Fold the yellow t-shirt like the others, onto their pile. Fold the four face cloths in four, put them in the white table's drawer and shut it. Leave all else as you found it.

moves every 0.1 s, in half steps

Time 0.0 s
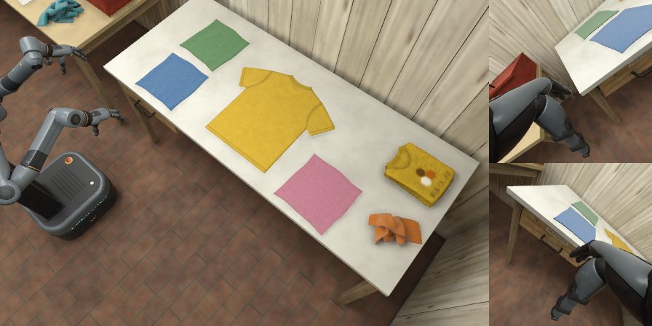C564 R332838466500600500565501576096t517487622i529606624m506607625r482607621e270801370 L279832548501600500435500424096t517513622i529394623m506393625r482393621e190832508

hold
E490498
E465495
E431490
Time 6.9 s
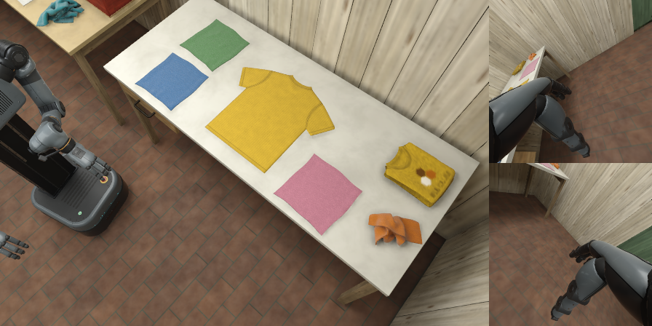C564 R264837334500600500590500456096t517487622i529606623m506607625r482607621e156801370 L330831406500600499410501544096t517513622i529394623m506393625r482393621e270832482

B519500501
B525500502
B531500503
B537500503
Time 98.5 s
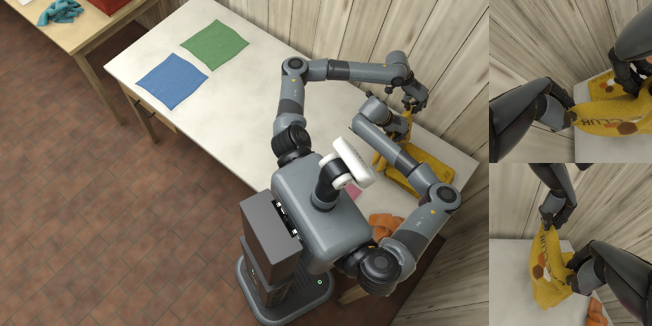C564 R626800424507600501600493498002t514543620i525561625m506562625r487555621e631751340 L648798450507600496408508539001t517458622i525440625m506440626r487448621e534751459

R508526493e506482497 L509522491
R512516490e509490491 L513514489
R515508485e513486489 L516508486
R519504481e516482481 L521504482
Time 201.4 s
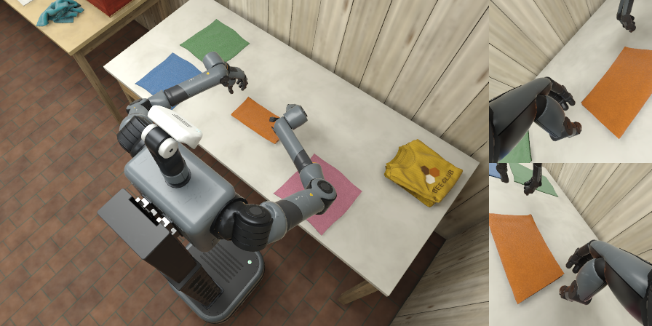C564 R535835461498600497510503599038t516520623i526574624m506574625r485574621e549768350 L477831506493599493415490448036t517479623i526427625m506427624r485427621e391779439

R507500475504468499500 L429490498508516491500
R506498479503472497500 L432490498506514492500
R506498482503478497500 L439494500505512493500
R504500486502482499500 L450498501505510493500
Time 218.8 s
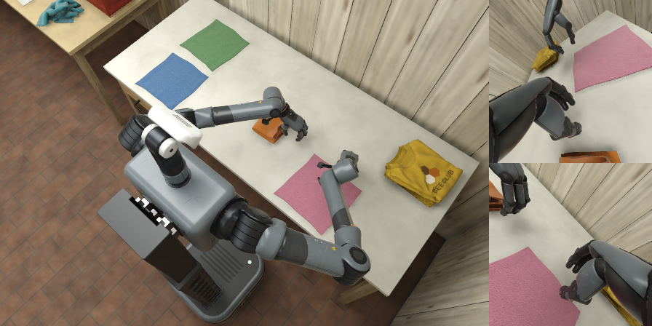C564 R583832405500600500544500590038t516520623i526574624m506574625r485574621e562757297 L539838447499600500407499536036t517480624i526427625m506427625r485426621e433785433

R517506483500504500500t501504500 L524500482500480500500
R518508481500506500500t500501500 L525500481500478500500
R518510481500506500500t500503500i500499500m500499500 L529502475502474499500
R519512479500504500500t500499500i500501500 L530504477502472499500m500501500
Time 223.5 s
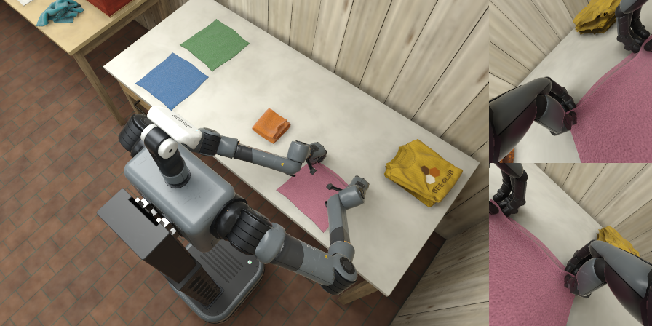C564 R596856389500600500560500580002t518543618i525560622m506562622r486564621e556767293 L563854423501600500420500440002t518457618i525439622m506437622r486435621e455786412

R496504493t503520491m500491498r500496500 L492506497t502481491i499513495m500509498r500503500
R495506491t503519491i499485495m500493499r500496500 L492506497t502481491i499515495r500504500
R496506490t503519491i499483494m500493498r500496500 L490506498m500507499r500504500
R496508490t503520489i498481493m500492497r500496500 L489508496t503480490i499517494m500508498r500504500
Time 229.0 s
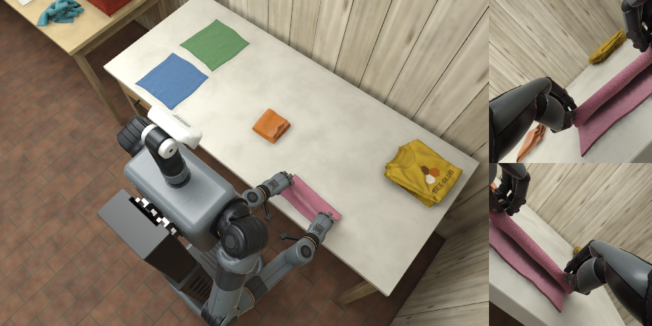C564 R563844357536586536550450570000t517544621i525559626m506556625r487550621e472787268 L531843393536586536430551449000t518456620i525439625m506443624r487448621e420801410

R517492517 L516494518
R520502517 L519504518
R519512515 L516514518
R515518511500500497500t505529484 L512522514502500499500
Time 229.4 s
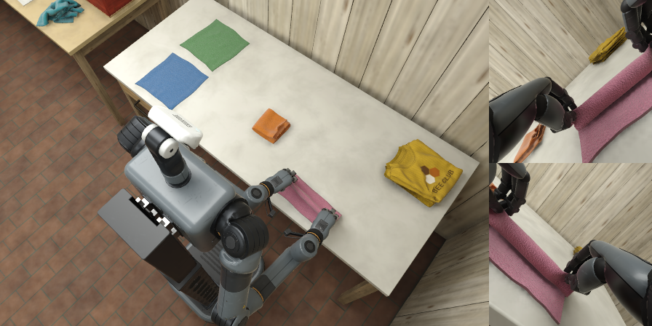C564 R567846360535586536550450571000t517544621i525559626m506556625r487550621e479788267 L534845396535586536430550449000t518456620i525439625m506443624r487448621e422801410

R507524505503500495500 L505526509505500496500
R502526499505502496500 L501526504505502496500
R500524497505502496500m500487494r500499500 L500524503505502496500
R500518497 L501520502503500497500
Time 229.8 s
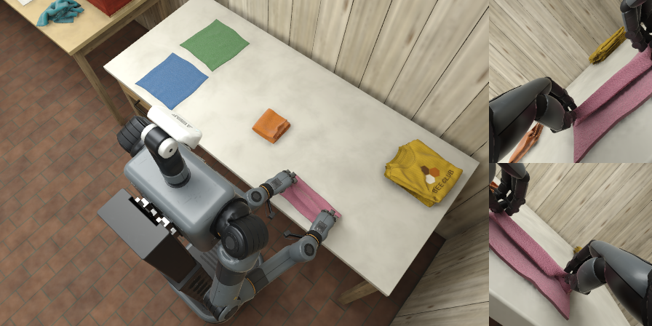C564 R567850361538584538549446569000t517544621i525559626m506556625r487550621e473793277 L535850397538584539431554451000t518456620i525439625m506443624r487448621e423801410

hold
hold
hold
hold
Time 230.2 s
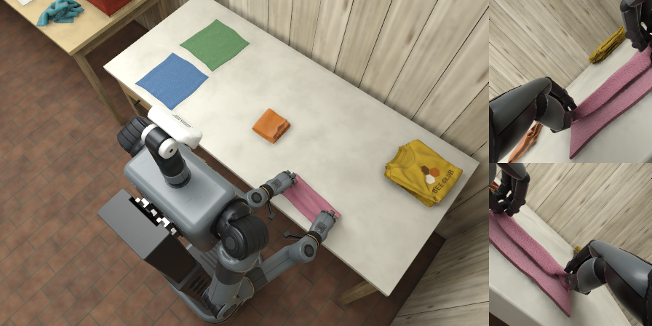C564 R567851361538584538549446569000t517544621i525559626m506556625r487549621e471794278 L535850396538584539431554451000t518456620i525439625m506443624r487448621e424801409

hold
R504488502497500503500 L501488504497500503500
R507474505492500507500 L505474506494500508500
R511462506491500508500 L509464508491500511500e501496513
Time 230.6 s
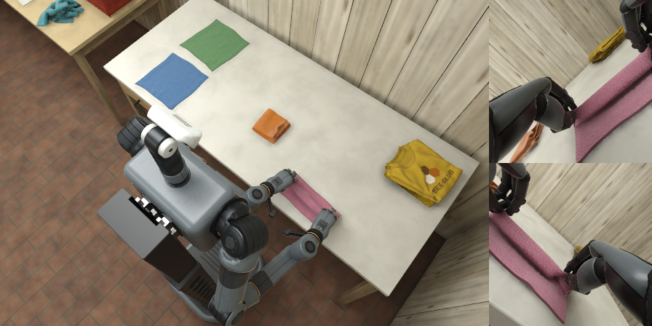C564 R567848361536586535551450570000t517544621i525559626m506556625r487549621e477791272 L535847397535586536430550449000t518456620i525439625m506443624r487448621e423801410

R512456511491500508500 L511460509489500512500
R514454517491500511500 L513460512489500512500
R517456520488500513500 L517462517486498512500t504472485
R521462524486498515500i498475488 L523464523485498513500
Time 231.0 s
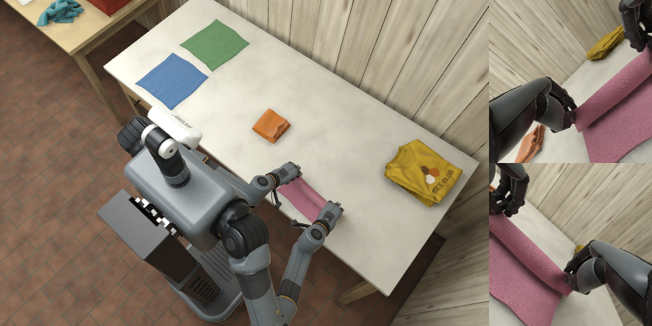C564 R570839364528592528554461574000t517544621i525559626m506556625r487549621e508777256 L538838400527592528426539445000t518456621i525439625m506443624r487448621e424800412

R525468529485498516500 L526466527485500516500
R529476533483500514500 L529474530486500515500m500512495r500501500
R530484532485500513500 L532484531488500513500
R532490531488500510500 L532492531488500510500i498525489e535486512
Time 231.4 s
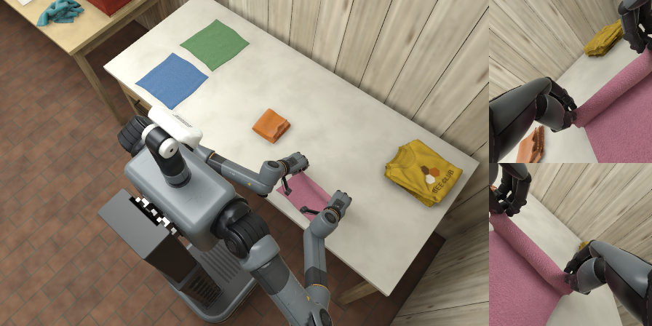C564 R576835370518597518558475578000t517544621i524558626m506556625r487549621e535762260 L544834406517597518422524442000t518457621i525439625m506443625r487448621e430798413

R531496529491500511500 L531498529489500509500m500512494
R528498526494500508500 L526500527492500507500t504471484
R523500523494500505500 L523502523494500505500
R512500514 L512502514
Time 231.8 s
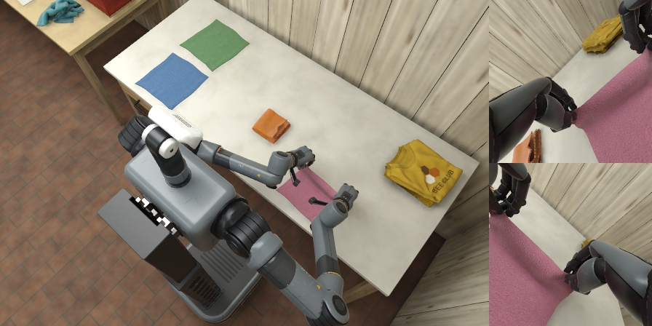C564 R581835374513598513559482579000t517544621i524558626m506556625r487549621e545759267 L549834410512598513421518441000t518457621i525440625m506443625r487449621e436796414

R504498505498500501500
hold
hold
hold
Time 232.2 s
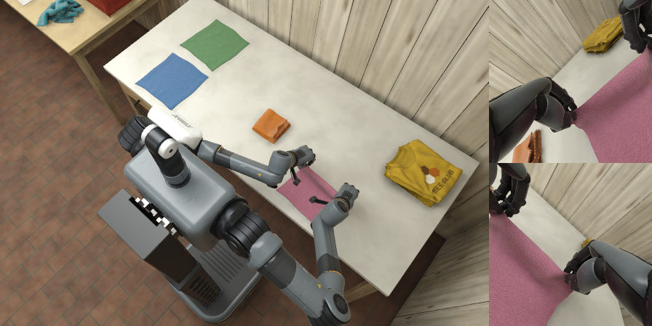C564 R582835375512598512559483579000t517544621i524558626m506556625r487549621e546758268 L550834411512598512421517441000t518457621i525439625m506443625r487449621e437795415

hold
R493504495503500497500 L495502494503500497500
R485506486508500493500 L487502485506500495500
R477506480511500491500 L479504479509502492500
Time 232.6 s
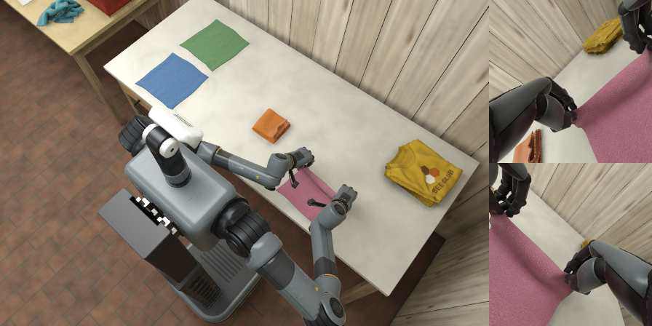C564 R580836373515598515558478578000t517544621i524558626m506556625r487549621e543761266 L548835409515598515422521441000t518457621i525439625m506443625r487449621e435796414

R475508477509500489500 L476508476509500489500
R473512475511500488500 L476514476511500488500
R473516475514500488500 L476516476514500488500
R472522474515500487500 L473520475515500487500
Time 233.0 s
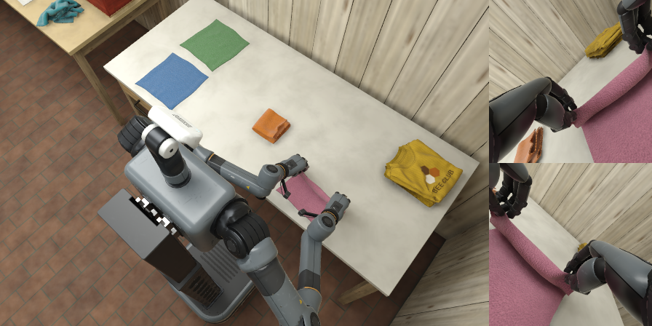C564 R574838369524594524556466576000t517544621i524558626m506556625r487549621e528769259 L543837404523594524424533444000t518456621i525439625m506443625r487449621e430798413

R474526473514500485500 L472524474514500485500
R474530473514500485500 L473528475512500487500
R476532476512500487500 L476530478512502487500e485504498
R479536479511500488500 L480532483511502488500e492502499
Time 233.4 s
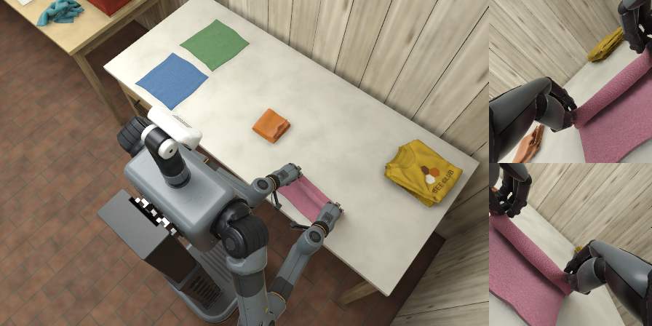C564 R570844364533588534551453572000t517544621i525558626m506556625r487549621e499784260 L538843399533588533428546448000t518456621i525439625m506443625r487449621e425800411

R481538482511500491500 L484536488511500491500e496502495
R484536485508500493500e374544599 L488532489509500492500
R488530489508500493500e416526583 L492526491508500493500
R493518495e458512547 L495516494
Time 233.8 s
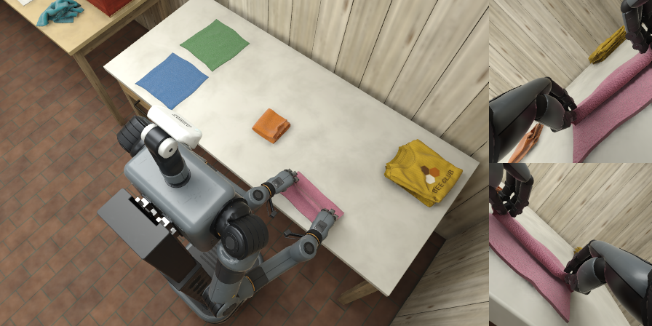C564 R567850362538584539548446569000t517544621i525558626m506556625r487549621e472794279 L536849397538584538431553451000t518456621i525439625m506443625r487449621e424801410

Re489504515 L499506498502500499500
R501500502
hold
hold
hold
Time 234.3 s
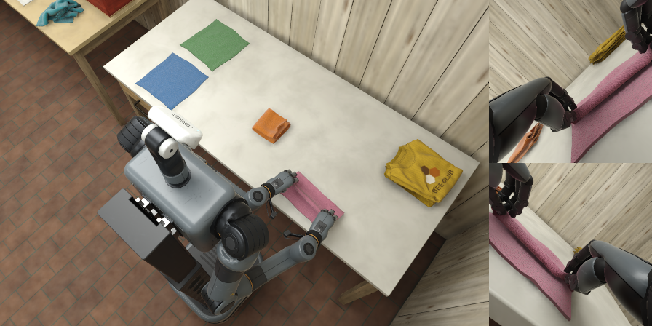C564 R567851362538584539548446569000t517544621i525558626m506556625r487549621e470795281 L536850397538584539431554451000t518456621i525439625m506443625r487449621e424801410

hold
R500500500 L501500502
hold
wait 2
R497500497t504526486i498477490m500489494r500501500 L497500500t503475487i498523491m500510495r500499500
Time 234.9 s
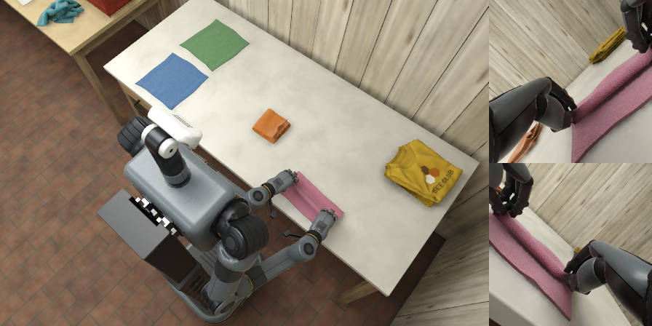C564 R567851362538584539548446569000t517544621i525558626m506556625r487549621e470794281 L536850398538584539431554451000t518456621i525439625m506443625r487449621e424801410

R496500495t502514494i499486494m500494496r500504500 L495500497498500501500t501488495i499515495m500505497r500496500
R495500494494500505500t500493501i500501498m500504499r499511500 L491500492494500505500t499508501i500500498m500495499r499492500
R492498491489500512500t500492502i500499499m500502499r499508500 L488500489491500511500t499509502i500501499m500498499
R487498485486500515500t500484503i500505499m500507500r499509500 L484500485486500515500t498516502i500495499m500493499r499491500
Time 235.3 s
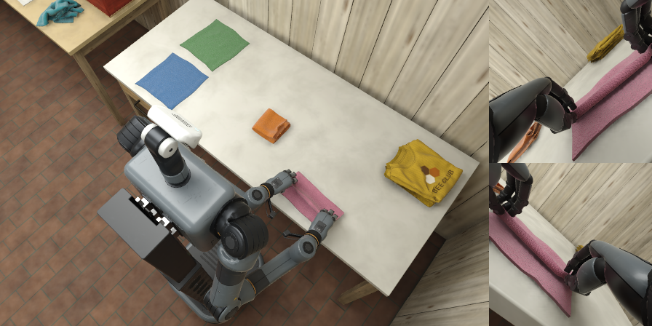C564 R566851361536586536550449570000t517542621i525560625m506558624r487556621e475792273 L535850396536586536430550450003t518459621i525440625m506440625r487443621e423801409

R483498483485500516500t500479502i501512500m500512500r499510500 L480502480483500517500t499520502i501488500m500489500r499491500
R476500481483500517500i501514500m500514500r499515500e646414400 L476504476483500517500i501487500m500487500r499490500
R472502477483500520500t500490500r499511500e639410432 L474504473483500520500t500509500r499489500
R469504471482500519500r499507500e608418457 L468502472483500520500t500502500i500497500
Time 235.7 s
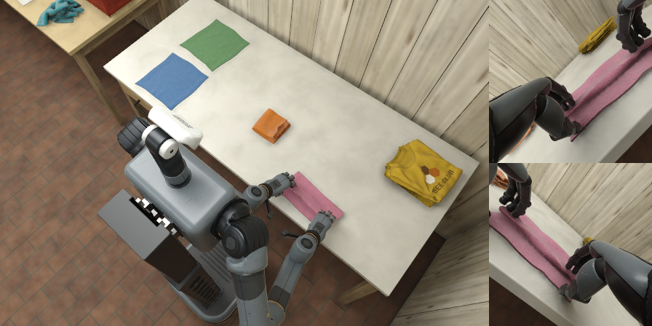C564 R560851355522594524557467576035t517521624i526572625m506572624r485571621e503775253 L529851391522595524423532444035t517480623i526427624m506428624r485431621e419802407

R468500469485500516500i500501500e573432474 L467500471485500516500
R471492472489500512500e545444482 L471492472489500512500r500499500
R475480477491498508500 L475478474492500509500
R483466483 L481466482
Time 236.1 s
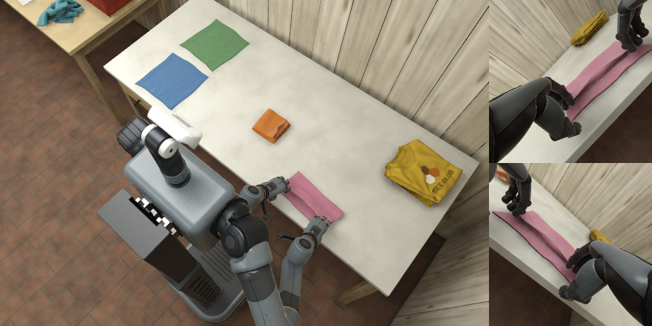C564 R553850349513598515559480578037t517520624i526573625m506574624r485573621e515762248 L522849384513598515421519442036t517480623i526427624m506426624r485426621e416803405

R489456491498500501500 L489458491
R495464497 L495466497
hold
L500498500
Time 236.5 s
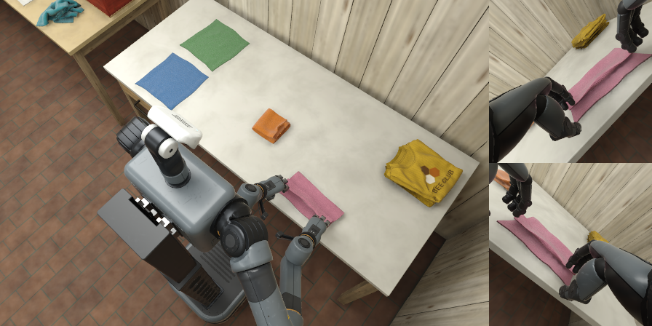C564 R552843347513598515559481578038t517520624i526573625m506574624r485573621e516756246 L521842383512598515421519442036t517480624i526427624m506426624r485427621e415803404

hold
hold
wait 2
L499500498
hold
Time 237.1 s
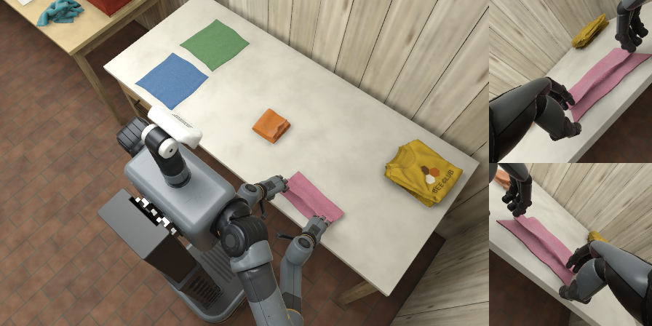C564 R552843347513598515559481578038t517520624i526573625m506574624r485573621e516756246 L521842383512598515421519442036t517480624i526427624m506426624r485427621e415803404

hold
R505494506495500504500t500499500i500501500m500501500r500501500 L510494502495500504500t500502500i500498500m500499500r500498500
R509488513492500507500t500498500i500503500m500503500r500503500 L518488503492502507500t500503500i500497500m500497500r500497500
R514486519491498511500t500495500i500505500m500505500r500505500 L527486506489502509500t500505500i500495500m500495500r500495500
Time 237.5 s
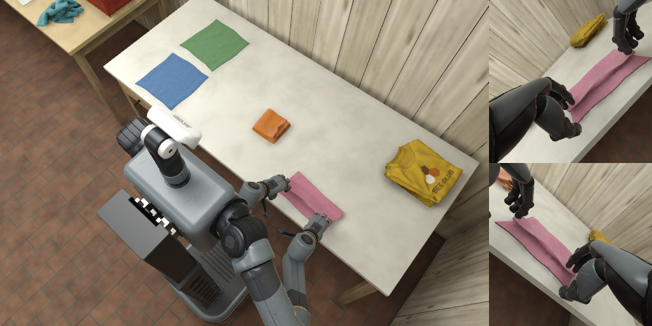C564 R553842349509599511560485579040t517519624i526575625m506575624r485575621e522753248 L523841383509599511420514442040t517481624i526425624m506425624r485424621e417803403

R517488520489498512500t500498500i500502500m500502500r500503500 L528488508488504510500t500503500i500497500m500497500r500498500e531496505
R518490521486500512500t500493500i501506500m500506500r499506500 L530488511486504512500t500507500i501494500m500494500r499494500
R518492521485500513500t500498500i500502500m500502500r500502500 L530492513485504513500t500503500i500498500m500498500r500498500
R521492524483500514500t500493500i501507500m500507500r499507500 L530494516485504513500t500507500i501493500m500493500r499493500
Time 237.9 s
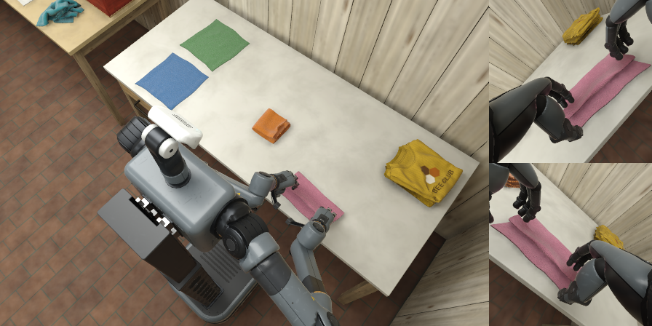C564 R557840352500600501560500580050t517514624i527580625m506580624r484580621e538745255 L529839385500600500417500444050t516487624i527420624m506420624r484420621e424802404

R525496526483500514500t500494500i501506500m500506500r499506500 L530498519483504514500t500506500i501494500m500494500r499494500
R528502529485500516500 L531502523483502514500
R529508530486500517500 L531508529485502516500
R527514525485500516500 L527514525485500516500
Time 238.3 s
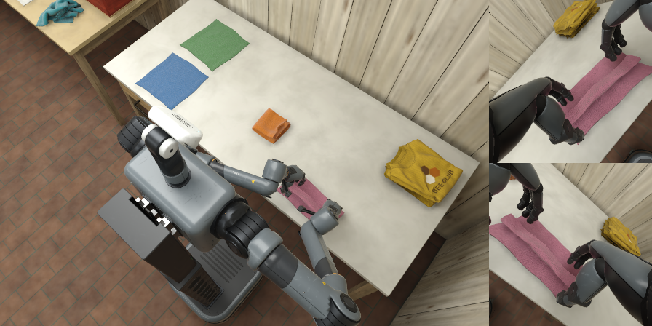C564 R562841358488599489559516579061t517508624i527585625m506586624r484586621e548743265 L535840390488599488417484446061t516492624i527414624m506414624r484414621e432800404

R520518520486500515500t500499500 L521520519486500515500e535484519
R510524512492500509500 L510524512492500509500e522484531
R501526504 L502526506e507492520
R497528497498502501500 L497528500e497500503
